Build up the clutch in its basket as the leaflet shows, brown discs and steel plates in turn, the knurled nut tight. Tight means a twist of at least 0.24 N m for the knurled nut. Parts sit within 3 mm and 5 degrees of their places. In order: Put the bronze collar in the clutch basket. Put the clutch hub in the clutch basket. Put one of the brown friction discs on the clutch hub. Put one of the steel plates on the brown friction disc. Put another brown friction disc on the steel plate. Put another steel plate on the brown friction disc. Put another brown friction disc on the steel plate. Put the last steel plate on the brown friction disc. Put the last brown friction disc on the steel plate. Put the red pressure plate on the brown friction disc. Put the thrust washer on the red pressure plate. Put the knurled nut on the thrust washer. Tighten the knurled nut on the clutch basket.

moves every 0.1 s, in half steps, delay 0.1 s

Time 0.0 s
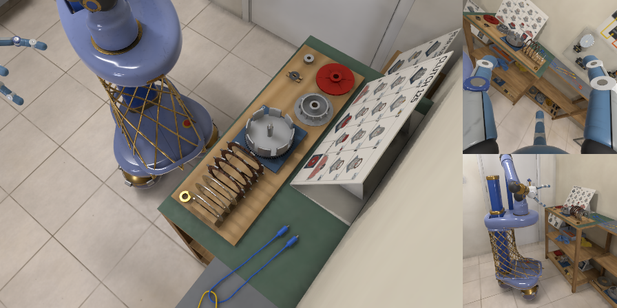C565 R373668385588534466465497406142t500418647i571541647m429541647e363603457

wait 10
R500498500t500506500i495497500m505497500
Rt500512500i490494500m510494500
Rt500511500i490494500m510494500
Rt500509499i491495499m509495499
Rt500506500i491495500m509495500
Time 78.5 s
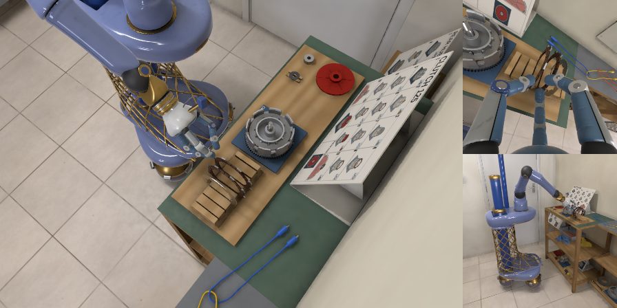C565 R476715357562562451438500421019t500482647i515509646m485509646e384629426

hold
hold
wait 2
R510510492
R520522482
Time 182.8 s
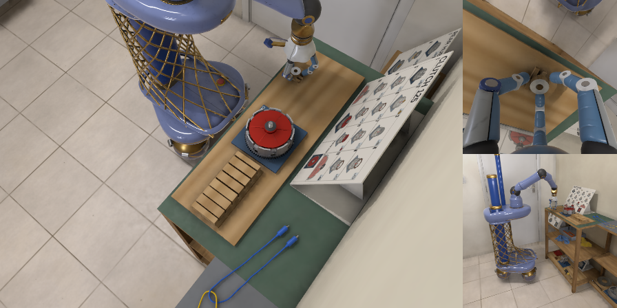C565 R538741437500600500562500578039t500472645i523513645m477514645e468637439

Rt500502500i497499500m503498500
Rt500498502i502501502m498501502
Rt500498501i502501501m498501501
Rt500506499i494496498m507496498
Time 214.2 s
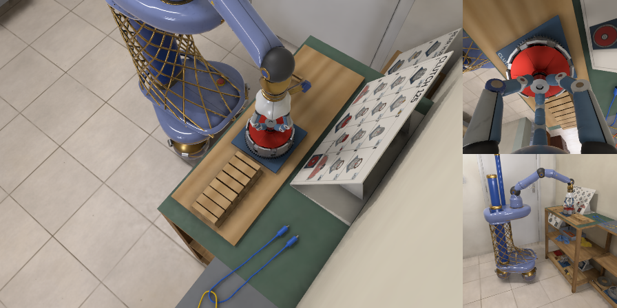C565 R517723381500600501472501404024t500480645i517510645m483510645e469635441

R502496500498602502500e514492509
R502496500498604502500
R500496500498604500500
R500496502498604500500
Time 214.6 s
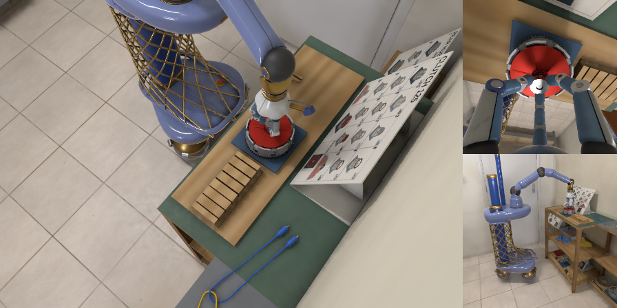C565 R517723381500600500411500454024t500480645i517510645m482510645e473633444

R502496502498602500500
R502496500498604500500
R502496500500604500500
R502496500500596500500e514500509
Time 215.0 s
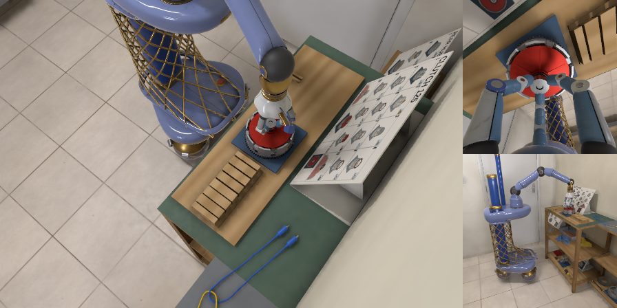C565 R516723381500600500402500522024t500480645i517510645m482510645e477632446

R502496502498560502500
hold
R502496500500502500500
hold
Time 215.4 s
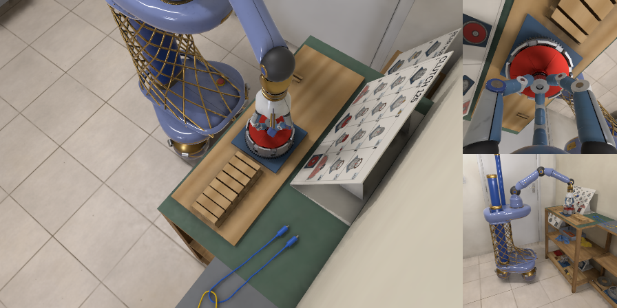C565 R516723381500600500417500556024t500480645i517510645m483510645e479632447

hold
R502498500500500500500t500521488i471484480m528483480
Rt500508497i489494495m511494495
R502498500500490500500t500499500i500500501m500500501
R502500500500472500500t500499500i501500500m499500500
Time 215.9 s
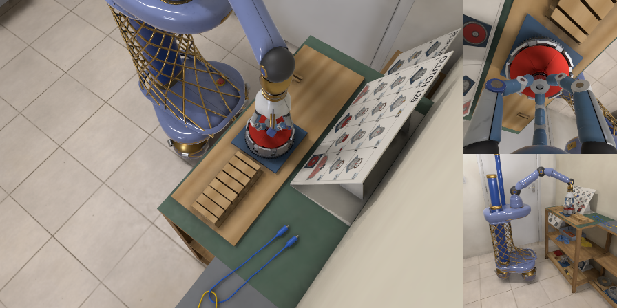C565 R516723381500600500417500556025t500480645i517511645m482511645e479633447

R500500502500438500500t500498500i501500500m499500500
R500502500502408500500t500498500i501500499m499501499
R500500500502394500500t500494500i505502499m495504500
R500500500502394500500t500493501i507502499m493505500e474504486
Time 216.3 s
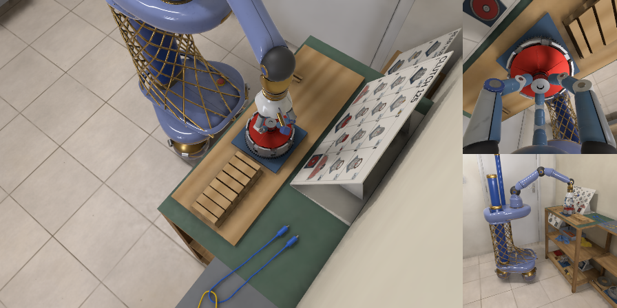C565 R517723381500600500401500515031t500477645i520513646m480511646e477633446

R498500500502392500500i506503500
R498500500502394498500t500497501m497502501
R500500500502394498500t500498501i501501501
R500500500500394500500i501500501
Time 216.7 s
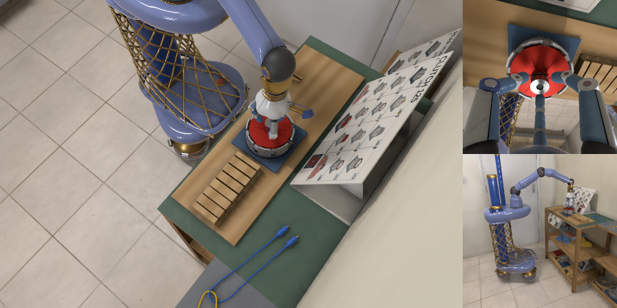C565 R517723381500600500429500430045t500470646i526516646m473516646e471634442

R500500500500394500500
R500500500502394500500e476510486
R498500500502394500500
R498500500502394500500
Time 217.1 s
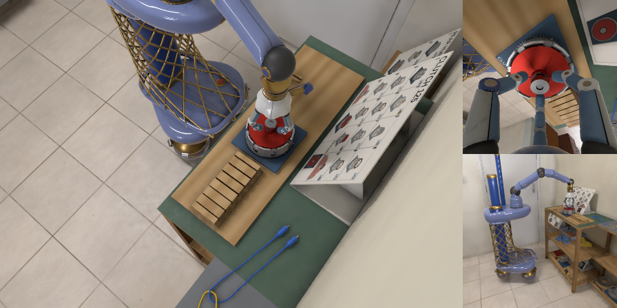C565 R517723381500600500494500400046t500469647i527516647m474516647e468635440

R500500502502394500500
R500500500502394500500
R500500500502396500500
R500500500502394500500e479516485
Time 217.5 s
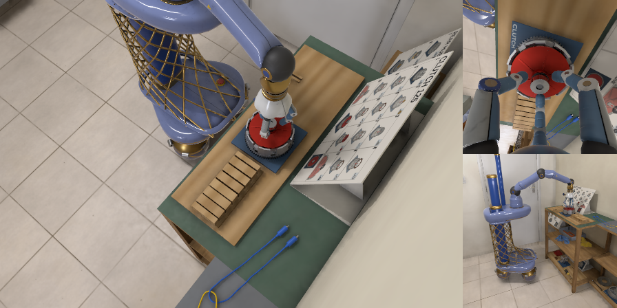C565 R517723381500600500569500428046t500469647i527515647m474516647e464637438

R500500500502394500500
R500500500502394498500
R500500500502394500500
R500500500500396500500
